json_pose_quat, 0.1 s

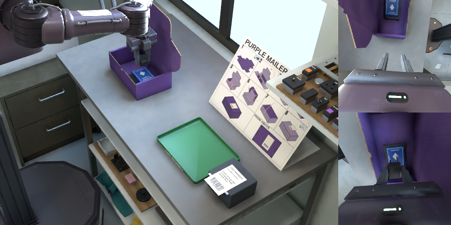R 523 -37 124, 0 0 -100, 100 -4 0, 35. L 510 208 220, -2 -31 -95, -100 4 0, 35. Base. Camera -205 -1352 1282, 39 60 -69, 84 -54 1
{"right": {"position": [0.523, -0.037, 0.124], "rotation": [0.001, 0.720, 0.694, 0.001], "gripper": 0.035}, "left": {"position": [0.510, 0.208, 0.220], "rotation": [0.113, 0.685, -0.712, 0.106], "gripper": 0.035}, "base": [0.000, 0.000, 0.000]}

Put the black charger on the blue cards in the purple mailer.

{"right": {"position": [0.527, -0.030, 0.114], "rotation": [0.002, 0.720, 0.694, 0.003], "gripper": 0.000}, "left": {"position": [0.511, 0.208, 0.220], "rotation": [0.112, 0.685, -0.712, 0.105]}}
